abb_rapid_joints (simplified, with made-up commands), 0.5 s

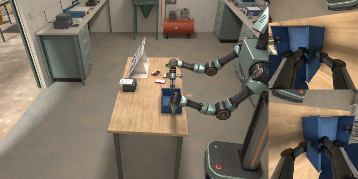R joints 39 2 61 39 -102 -89, 602 -119 861, -6 59 -80, -8 80 59, 9, tips 0 -14 145, 12 12 147, -12 13 146. L joints 29 2 78 39 -101 -76, 579 117 861, 6 -58 -81, -8 81 -59, 9, tips 0 14 145, 12 -12 147, -12 -11 147. Torso joints 702. Base. Camera 554 1487 1955, 19 -80 -56, -98 -21 -4
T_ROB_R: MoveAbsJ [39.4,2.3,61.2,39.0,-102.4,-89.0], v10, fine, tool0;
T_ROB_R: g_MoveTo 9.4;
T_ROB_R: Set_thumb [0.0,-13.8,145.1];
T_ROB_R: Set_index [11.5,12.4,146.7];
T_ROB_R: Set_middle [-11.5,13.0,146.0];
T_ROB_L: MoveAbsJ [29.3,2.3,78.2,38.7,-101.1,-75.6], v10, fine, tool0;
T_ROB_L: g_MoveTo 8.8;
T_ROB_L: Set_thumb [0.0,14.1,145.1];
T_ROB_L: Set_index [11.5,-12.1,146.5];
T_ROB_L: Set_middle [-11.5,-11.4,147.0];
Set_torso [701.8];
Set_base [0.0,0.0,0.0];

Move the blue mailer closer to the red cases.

T_ROB_R: MoveAbsJ [39.1,2.3,61.4,39.0,-102.3,-89.0], v10, fine, tool0;
T_ROB_R: g_MoveTo 0.0;
T_ROB_R: Set_thumb [0.0,-10.7,144.1];
T_ROB_R: Set_index [11.5,9.4,145.8];
T_ROB_R: Set_middle [-11.5,10.6,145.1];
T_ROB_L: MoveAbsJ [28.9,2.3,78.5,38.8,-100.8,-75.7], v10, fine, tool0;
T_ROB_L: g_MoveTo 0.0;
T_ROB_L: Set_thumb [0.0,12.0,144.1];
T_ROB_L: Set_index [11.5,-9.7,145.6];
T_ROB_L: Set_middle [-11.5,-8.6,146.0];
Set_base [0.0,0.1,0.0];
